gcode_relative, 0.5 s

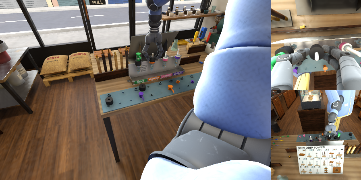R 609 -723 969, 0 -3 -100, -54 -84 3, 36, tips 0 -29 176, 15 29 178, -15 30 177. Base. Camera 114 -66 1374, 54 -52 -66, -70 -71 0

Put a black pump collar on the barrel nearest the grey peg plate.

G91 G1 X0.9 Y-3.7 Z-0.4 A0.3 B0.2 C-57.8 S20.9
